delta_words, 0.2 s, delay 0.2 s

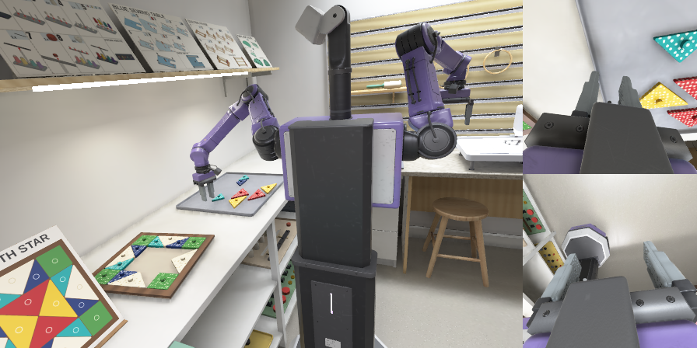R 709 241 1119, 0 100 0, 92 0 -40, 94. L -300 495 1227, 0 100 0, 69 0 73, 32. Base. Camera 564, -3 32 95, 99 11 0

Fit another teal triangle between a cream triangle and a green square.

R right 0 L right 23 down 3 away 102 cw 5 B500500500
